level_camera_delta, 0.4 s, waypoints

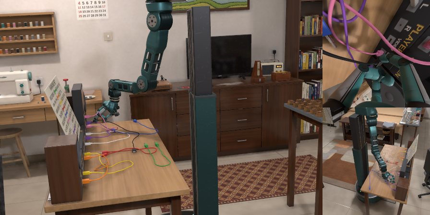R -411 561 2114, -73 68 -10, -67 -74 -9, 27, tips 0 30 107, 16 9 150, -16 9 150. Base. Camera 628, -1 23 97, 100 5 0

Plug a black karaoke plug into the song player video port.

R497516454500500500485t500500500i483490490m518490489 B500500500
